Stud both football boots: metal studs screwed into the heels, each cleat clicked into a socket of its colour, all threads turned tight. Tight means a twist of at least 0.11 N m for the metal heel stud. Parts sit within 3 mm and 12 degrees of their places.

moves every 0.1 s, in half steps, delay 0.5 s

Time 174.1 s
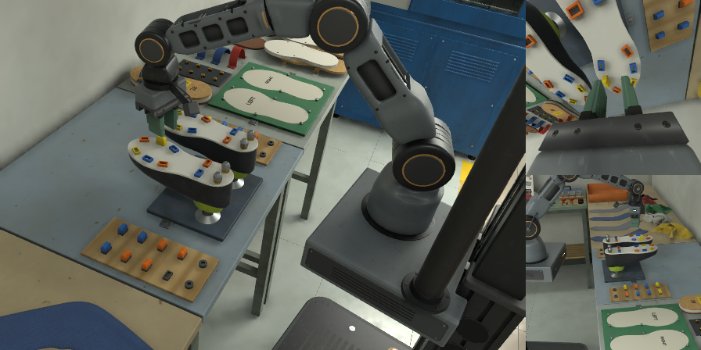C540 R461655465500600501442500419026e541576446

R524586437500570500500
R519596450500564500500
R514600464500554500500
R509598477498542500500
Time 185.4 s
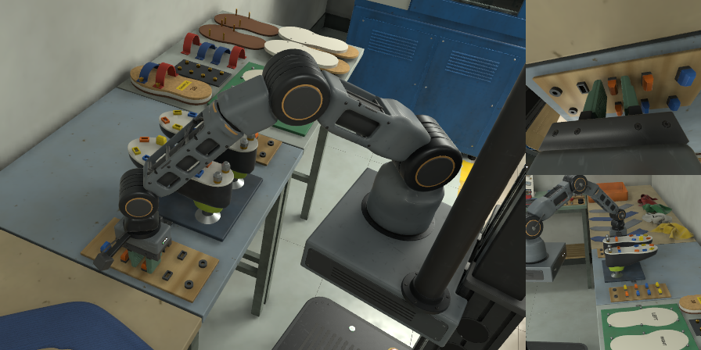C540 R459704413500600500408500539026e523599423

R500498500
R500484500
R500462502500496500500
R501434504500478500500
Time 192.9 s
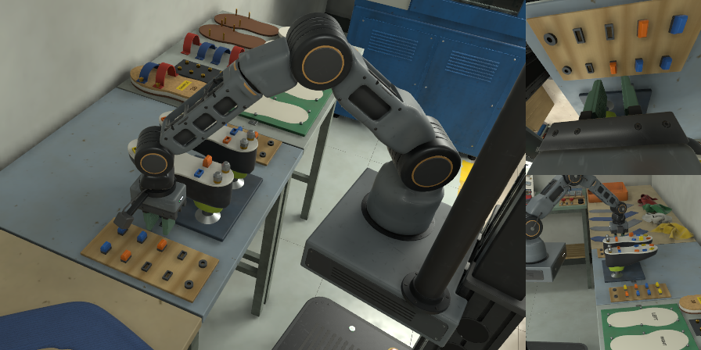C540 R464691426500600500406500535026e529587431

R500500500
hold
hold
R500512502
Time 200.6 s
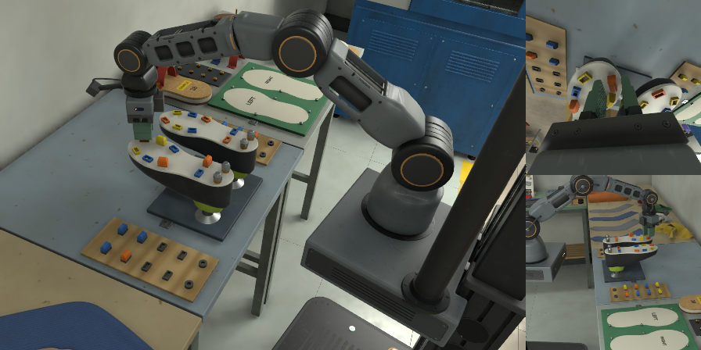C540 R449666476500600500488500599026e527594454

R511544401498444499500
R510568413498444499500
R509586428500446500500
R507598445500448500500
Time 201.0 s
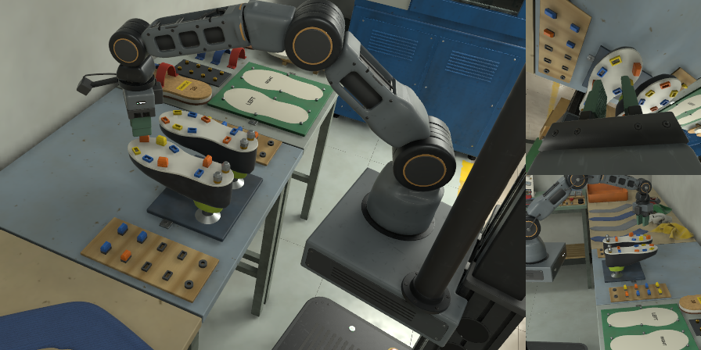C540 R450655461500600501463499593026e530587447

R505602460498454500500
R504600474498462500500
R503586487500474500500
R502562493500488500500
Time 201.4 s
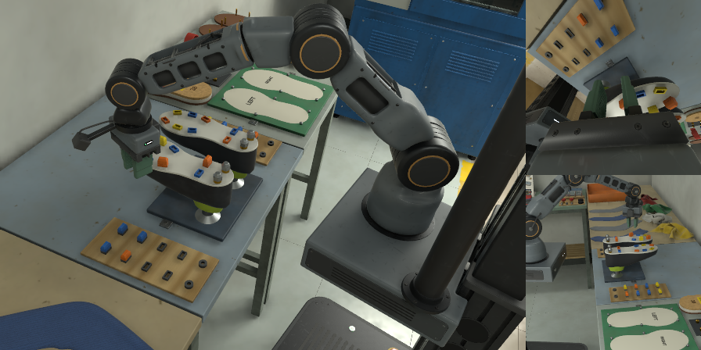C540 R452665442500600500431500573026e531585438

R501538498
R500518500
R499506502
hold
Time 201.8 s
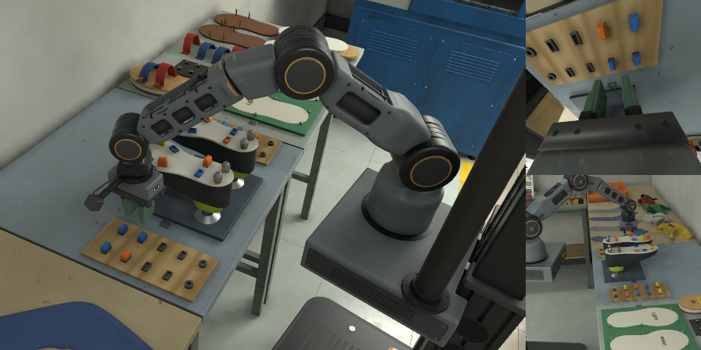C540 R453689432500600501409500542026e525593434

R500500500
hold
hold
hold
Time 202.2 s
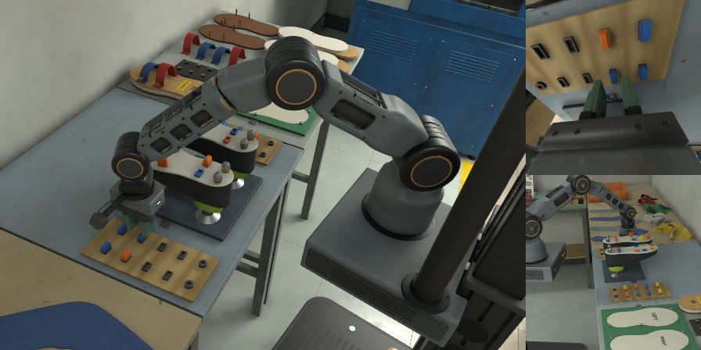C540 R453697431500600501408500539026e522598433

R500512500
R500524500498500500500
R500530502
R500526502
R502520500
R502512500500498500474
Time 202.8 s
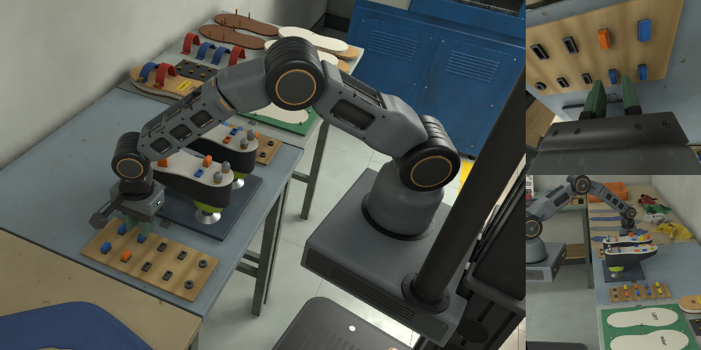C540 R453697431500600500408500539026e522598433

R500504500
hold
R500500500
hold
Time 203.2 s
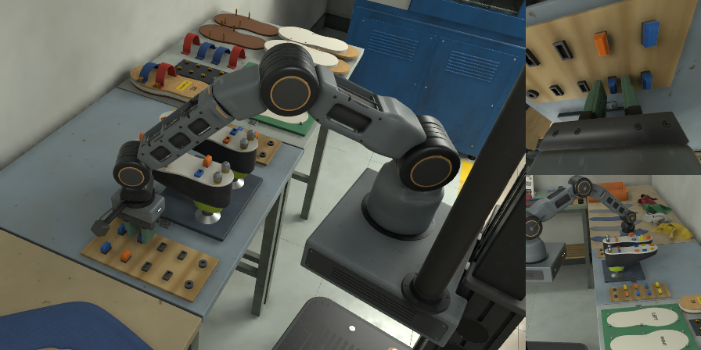C540 R453703431500600500408500539026e520602433

hold
R500498500
R500484500
R500462500
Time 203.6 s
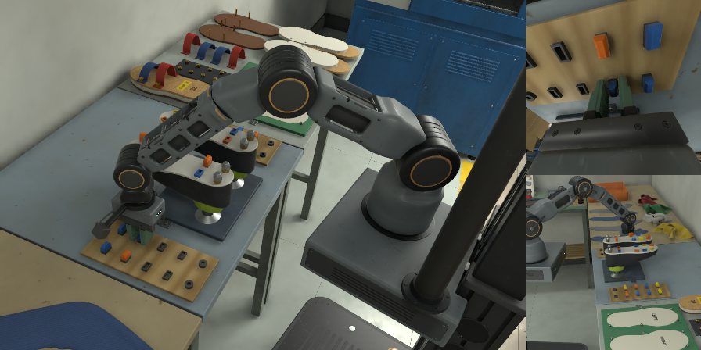C540 R453704431500600500408500538014e520602433

R502434501
R505412505
R515396509
R522390515
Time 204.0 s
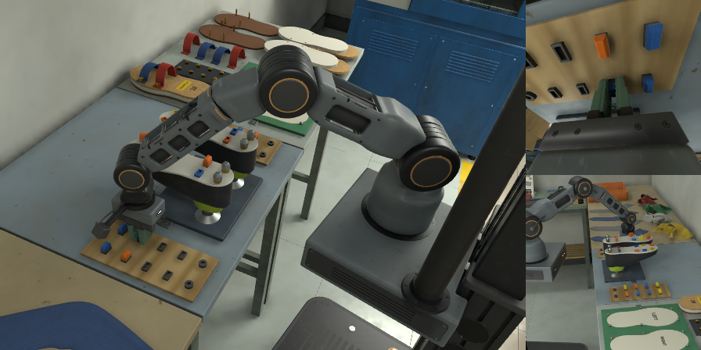C540 R453704431500600500408500538011e520602433

R535392524
R549400533
R566416543
R576434551
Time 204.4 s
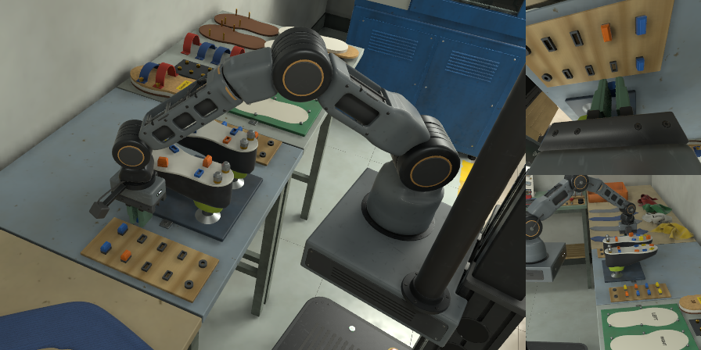C540 R453690432500600500408500538011e524594434

R581466554
R576496549
R552516535
R527524518
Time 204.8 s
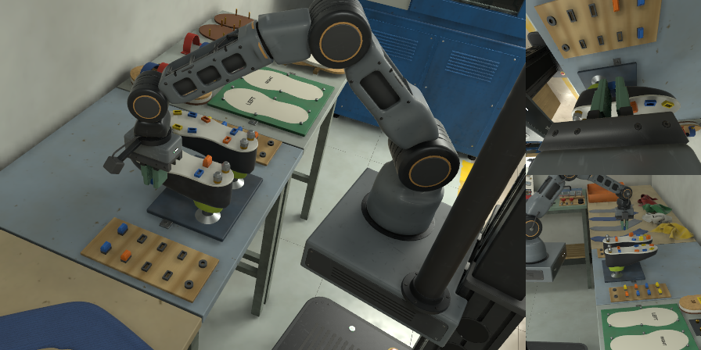C540 R461667437500600500408500538011e537579436

R510518508
R503508503
hold
hold
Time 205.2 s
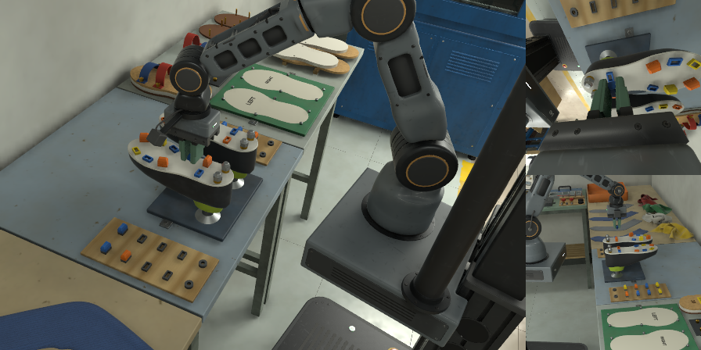C540 R480659448500600500408500539011e552568440

hold
hold
hold
R500512498500502500500
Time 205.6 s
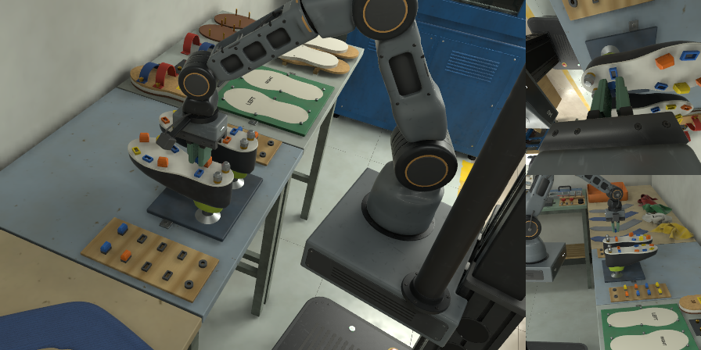C540 R482662450500600500408500538011e553567441

R498524499
R498526499
R500520500
R500516500
R500516500
R500516500
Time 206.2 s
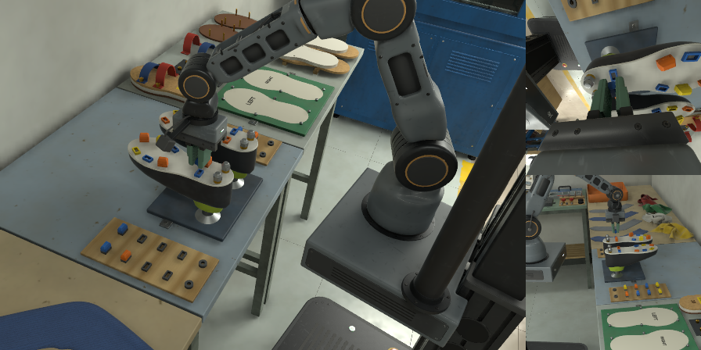C540 R482664450500600500408500539011e553568441

R500518500
R500524500
R500532500
R500534500
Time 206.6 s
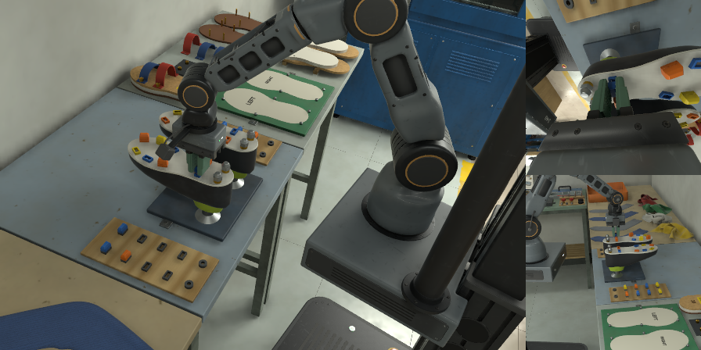C540 R482668450500600500408500539011e550569441

R500530500
R500520500
R500510500
R500502500
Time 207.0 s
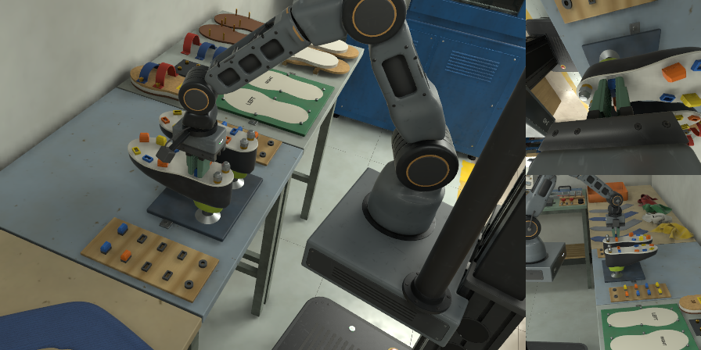C540 R482670450499600500408500539011e549570441

R500498500
R500496500
hold
hold
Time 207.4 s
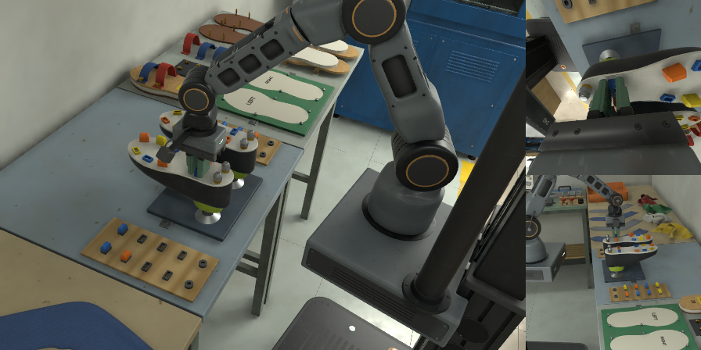C540 R482670450500600500408500539011e549570441

R500500500
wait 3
R500500500500500500515
hold
hold
